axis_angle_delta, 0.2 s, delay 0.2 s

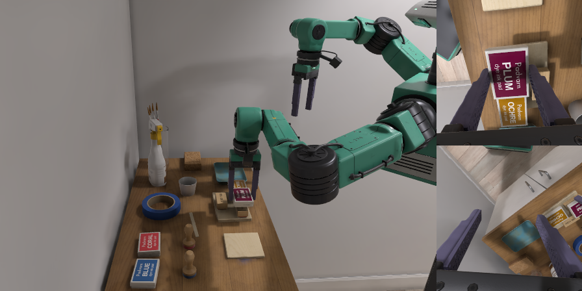R 390 35 284, 0 0 -100, 0 100 0, 80. L 423 279 73, 0 0 -100, 71 71 0, 53. Camera -65 997 600, 58 -71 -40, -77 -64 3

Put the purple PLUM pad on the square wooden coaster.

right position: -0.1 0.0 0.0; rotation: 0.38 -0.92 -0.07 0.1
left position: -5.8 7.2 0.4; rotation: 0.02 0.98 0.19 0.3; gripper: 4.3
